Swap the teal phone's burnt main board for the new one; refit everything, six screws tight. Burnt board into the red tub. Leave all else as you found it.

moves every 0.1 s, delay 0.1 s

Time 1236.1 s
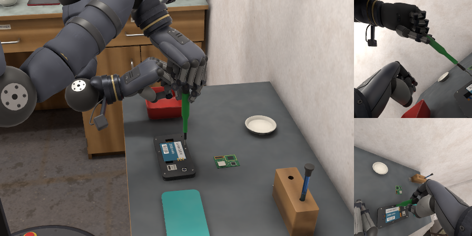C534 R507617445496599486589497455002t515534624i516559625m506545563r490543556l478542550e436592404 L506632475584549524449586503000t521456580i518452625m506457574r490460567l478461560e440595537

hold
hold
hold
hold
hold
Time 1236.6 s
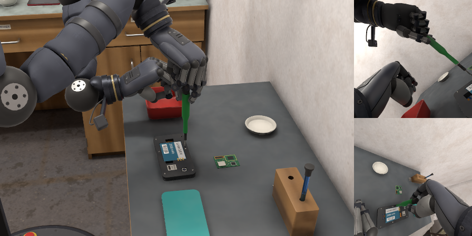C534 R507617445496599485589497455002t515534624i516559625m506545563r490543556l478542550e436592404 L506632475584549524449586503000t521456580i518452625m506457574r490460567l478461560e440595537

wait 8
R501501500
R501502500
R500502500
hold
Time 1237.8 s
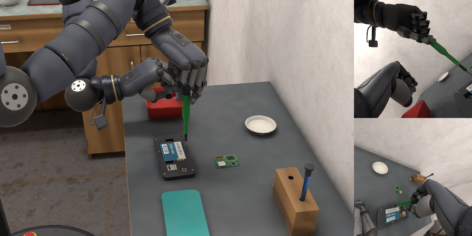C534 R508618445496599485589497455002t515534624i516559625m506545563r490543556l478542550e436592404 L506632475584549524449586503000t521456580i518452625m506457574r490460567l478461560e440595537

R499501500
hold
R500501500t503518493
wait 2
R500499500
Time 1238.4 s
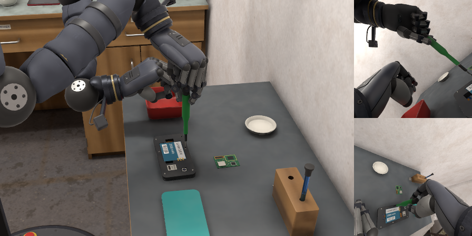C534 R507618445496599485589497455002t515535624i516559625m506545563r490543556l478542550e436592404 L506632475584549524449586503000t521456580i518452625m506457574r490460567l478461560e440595537

R500497500
hold
R500500500
R500502500
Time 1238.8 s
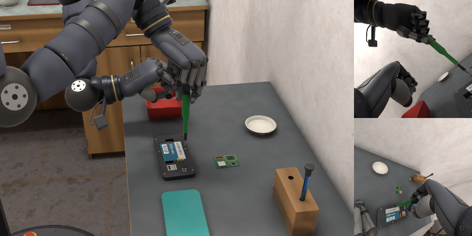C534 R507617445496599485589497455002t516534624i516559625m506545563r490543556l478542550e436592404 L506632475584549524449586503000t521456580i518452625m506457574r490460567l478461560e440595537

R500502500
R500502500
hold
hold
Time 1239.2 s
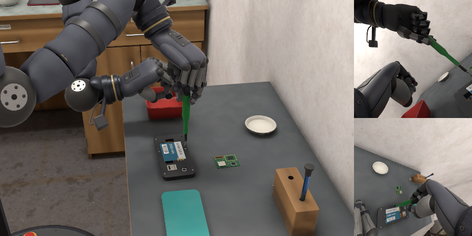C534 R508618445496599485589497455002t516535624i516559625m506545563r490543556l478542550e436592404 L506632475584549524449586503000t521456580i518452625m506457574r490460567l478461560e440595537

R500499500
R500497500
R500497500
hold
hold
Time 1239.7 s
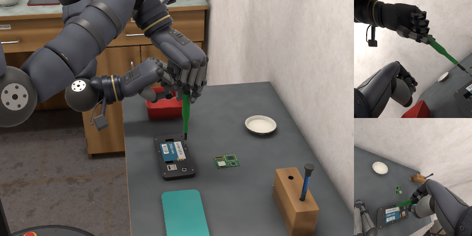C534 R507617445496599485589497455002t516535624i516559625m506545563r490543556l478542550e436592404 L506632475584549524449586503000t521456580i518452625m506457574r490460567l478461560e440595537

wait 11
R500501500
R500501499
R500502499
R500502500e502499497
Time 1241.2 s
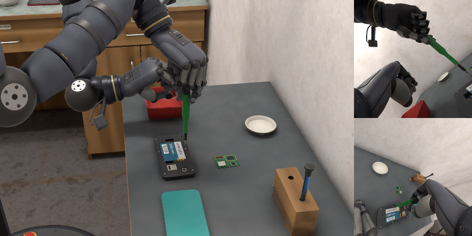C534 R507618445496599485589497455002t516535624i516559625m506545563r490543556l478542550e436592404 L506632475584549524449586503000t521456580i518452625m506457574r490460567l478461560e440595537

R500502500
hold
hold
R500499500
R500497500
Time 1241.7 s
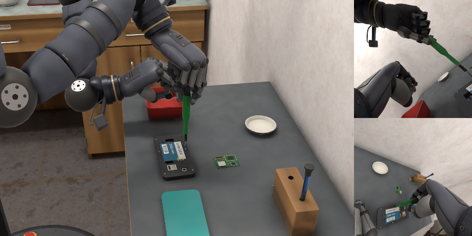C534 R508618445496599485589497455002t516535624i516559625m506545563r490543556l478542550e437592403 L506632475584549524449586503000t521456580i518452625m506457574r490460567l478461560e440595537

hold
R500500500
R500502500
R500502500
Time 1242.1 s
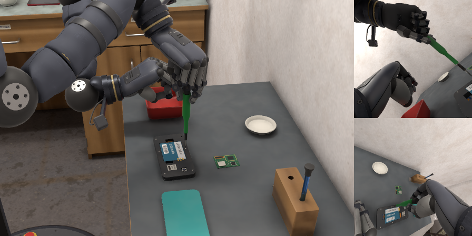C534 R508617445496599486589497455002t516535624i516559625m506545563r490543556l478542550e437592403 L506632475584549524449586503000t521456580i518452625m506457574r490460567l478461560e440595537

R500502500
hold
hold
R500499500
R500497500
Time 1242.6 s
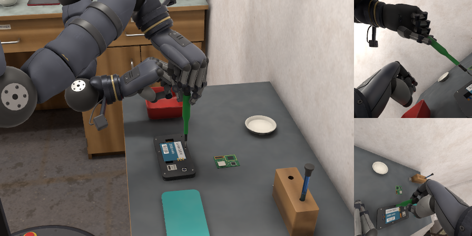C534 R508618445496599485589497455002t516535624i516559625m506545563r490543556l478542550e437592404 L506632476584549524449586503000t521456580i518452625m506457574r490460567l478461560e440595537

hold
R500500499
hold
R500502500
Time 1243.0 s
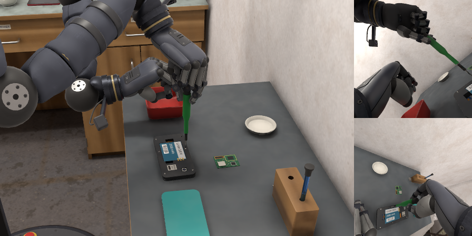C534 R508618445496599485589497455002t516535624i516559625m506545563r490543556l478542550e437592403 L506632475584549524449586503000t521456580i518452625m506457574r490460567l478461560e440595537

R500502500t501518494
hold
hold
R500499500
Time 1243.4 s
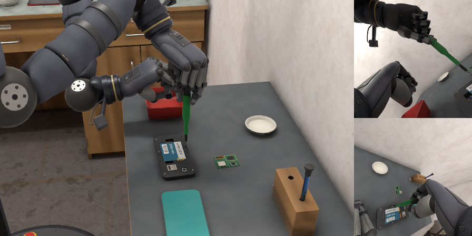C534 R508618445496599485589497455003t515534624i516559625m506545563r490543556l478542550e437592403 L506632475584549524449586503000t521456580i518452625m506457574r490460567l478461560e440595537

R500497500
hold
R500500500
R500502500
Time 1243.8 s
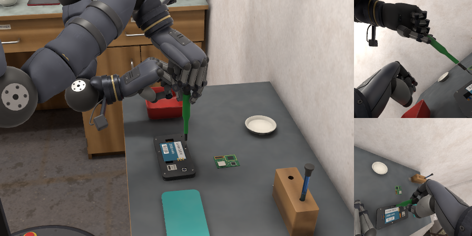C534 R508617445496599485589497455003t515534624i516559625m506545563r490543556l478542550e437592403 L506632475584549524449586503000t521456580i518452625m506457574r490460567l478461560e440595537

R500502500
R500502500
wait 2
R499499500
R499497500
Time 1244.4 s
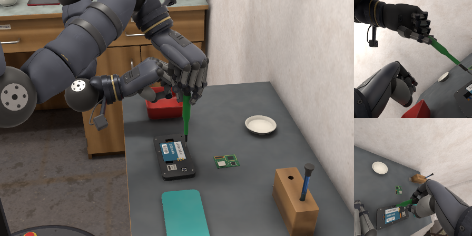C534 R508618445496599485589497455003t515534624i516559625m506545563r490543556l478542550e437592403 L506632475584549524449586503000t521456580i518452625m506457574r490460567l478461560e440595537

R500497500
hold
hold
hold
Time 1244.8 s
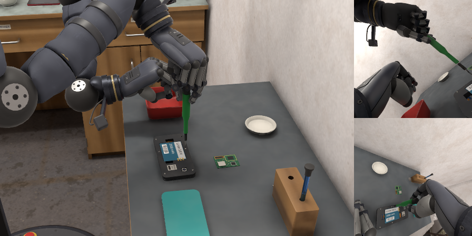C534 R508617445496599485589497455003t515534624i516559625m506545563r490543556l478542550e437592404 L506632475584549524449586503000t521456580i518452625m506457574r490460567l478461560e440595537

R500499501
hold
R500501501
R500502500
R500502500
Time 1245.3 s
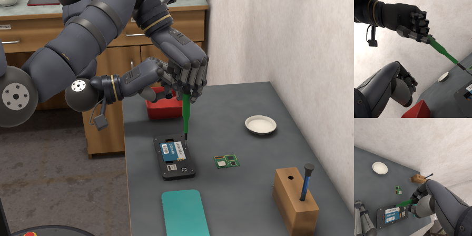C534 R508617445496599485589497455003t515534624i516559625m506545563r490543556l478542550e437592404 L506632475584549524449586503000t521456580i518452625m506457574r490460567l478461560e440595537

R500502500
R500502500
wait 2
R499499500
R500497500
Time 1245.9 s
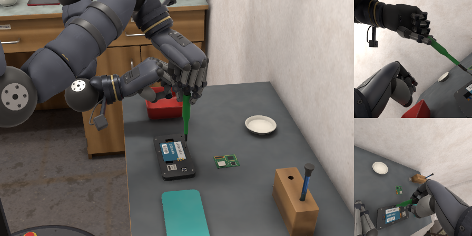C534 R508618445496599485589497455003t515534624i516559625m506545563r490543556l478542550e437592404 L506632475584549524449586503000t521456580i518452625m506457574r490460567l478461560e440595537

R500498500
hold
R500502500
R500502500t503518494
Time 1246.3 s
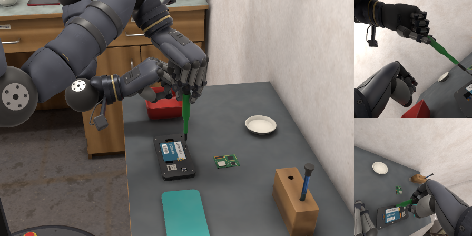C534 R508617445496599485589497455003t515534624i516559625m506545563r490543556l478542550e437592404 L506632475584549524449586503000t521456580i518452625m506457574r490460567l478461560e440595537

R500502500
hold
hold
R500502500
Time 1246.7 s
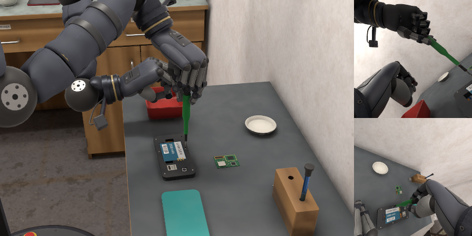C534 R508618445496599485589497455003t515534624i516559625m506545563r490543556l478542550e436592404 L506632475584549524449586503000t521456580i518452625m506457574r490460567l478461560e440595537

hold
R499503500
R499503500500499500500
R499503499500493500500
R498503499500486500500
R498503499500477500500
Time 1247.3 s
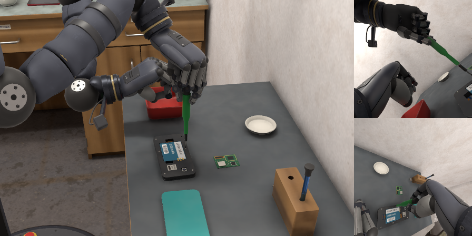C534 R508618445497599485591497459002t516534624i516559625m506545563r490543556l478542550e436592403 L506632476584549524449586503000t521456580i518452625m506457574r490460567l478461560e440595537

R499503499500470501500e496490463
R499503499500466501500
R499503499500465500500
R499503499500466500500
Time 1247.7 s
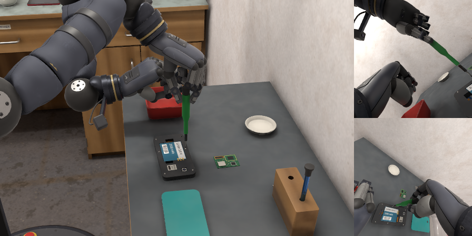C534 R507618445504599485600497504003t516534624i516559625m506545563r490543556l478542550e434587385 L506632475584549524449586503000t521456580i518452625m506457574r490460567l478461560e440595537

R499503499500466500500
R499503499500466501500
R499503499500467501500
R500503499501472500500
